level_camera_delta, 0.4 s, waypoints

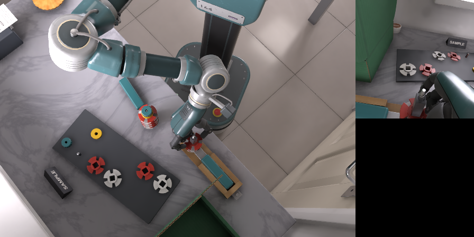R 39 920 172, 24 90 -37, -87 3 -49, 30, tips 16 16 108, 16 77 108, 6 45 63, -10 42 56, -22 42 51. Camera 981, -1 97 25, 100 1 0

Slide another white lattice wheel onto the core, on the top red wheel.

R498484502500501500503t499498502i499504503m500498507r500499504l500499503
